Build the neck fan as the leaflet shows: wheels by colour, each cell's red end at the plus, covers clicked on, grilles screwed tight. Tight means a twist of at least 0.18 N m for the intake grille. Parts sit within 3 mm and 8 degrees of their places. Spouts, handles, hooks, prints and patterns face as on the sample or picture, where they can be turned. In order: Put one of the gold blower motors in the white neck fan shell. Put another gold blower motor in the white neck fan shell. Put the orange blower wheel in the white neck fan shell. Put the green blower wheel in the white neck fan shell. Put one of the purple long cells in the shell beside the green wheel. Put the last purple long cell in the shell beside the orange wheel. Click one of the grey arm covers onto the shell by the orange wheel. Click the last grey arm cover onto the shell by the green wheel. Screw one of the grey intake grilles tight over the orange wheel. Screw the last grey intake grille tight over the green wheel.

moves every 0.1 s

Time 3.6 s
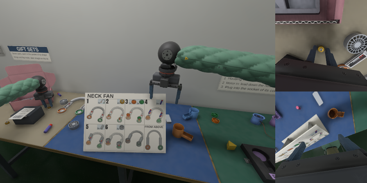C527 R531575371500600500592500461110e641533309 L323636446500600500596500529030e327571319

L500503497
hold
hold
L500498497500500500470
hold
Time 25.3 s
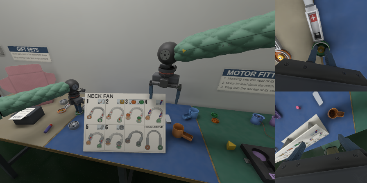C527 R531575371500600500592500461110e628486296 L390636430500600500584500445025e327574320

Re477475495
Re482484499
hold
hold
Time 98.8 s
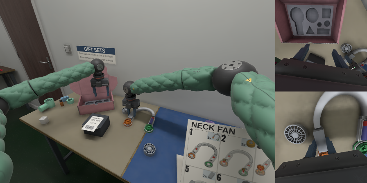C527 R491634415502600499593497463031e579534337 L437604434500600500600500507076e348569347

R501500499502500504500
hold
hold
R500502498
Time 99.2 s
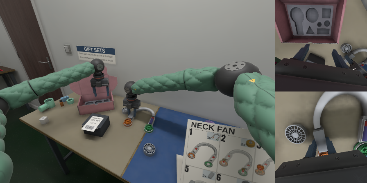C527 R491634416500600500593500463031e581534337 L437604434500600500600500507076e347569347

R500505499
R500507499
R500510499
R500513499
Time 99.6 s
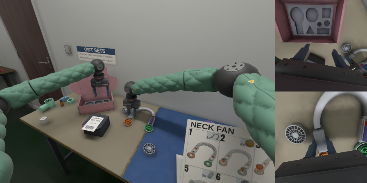C527 R491634416500600500593500463031e581535338 L437604435500600500600500507076e347569348

R500515499e492513503
hold
hold
hold
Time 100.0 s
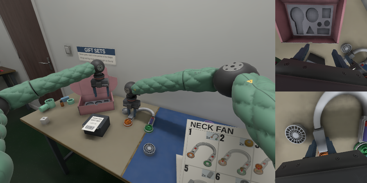C527 R491635417500600500593500463031e580535339 L437605435500600500600500507076e348569349

hold
R500517498
R500519498
R500521498
R500520498
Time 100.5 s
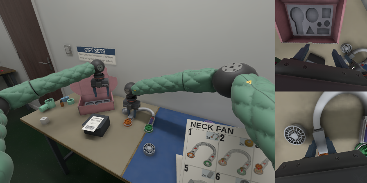C527 R490636417500600500593500463031e580536339 L436605435500600500600500507076e348569349

hold
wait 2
R500513498
R500509498
R500504498
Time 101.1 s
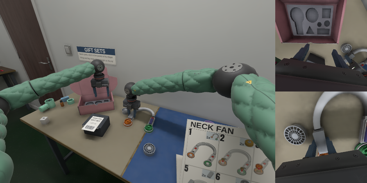C527 R490636417500600500593500463031e580536339 L437605435500600500600500507076e348569348

R500500498500499500510
R500499498500499500509
hold
hold
